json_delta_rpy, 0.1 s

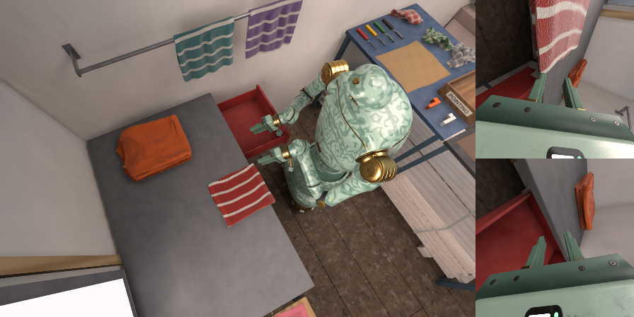R 480 -163 842, 88 1 -47, 47 -1 88, 37. L 482 25 841, 88 1 -47, 47 0 88, 34. Base. Camera 702 428 1996, -8 -36 -93, -98 20 1

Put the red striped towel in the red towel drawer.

{"base": {"forward": -6.1, "left": 7.0, "turn_left": 3.1}}
